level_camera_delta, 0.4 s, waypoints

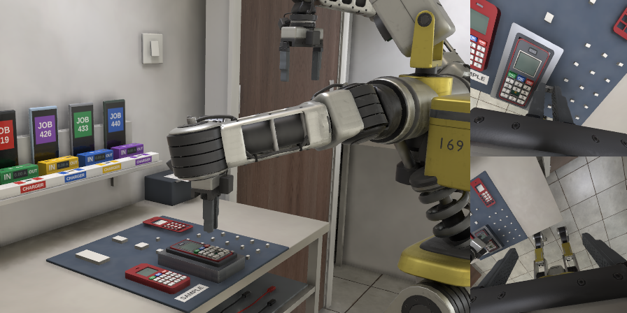R 169 74 1375, 0 100 0, 73 0 68, 110. L -45 384 1107, 0 100 1, 34 0 94, 13. Base. Camera 466, 0 20 98, 100 -2 0

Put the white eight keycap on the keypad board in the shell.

R500500500500500500500 L514512436499525499498 B500500500
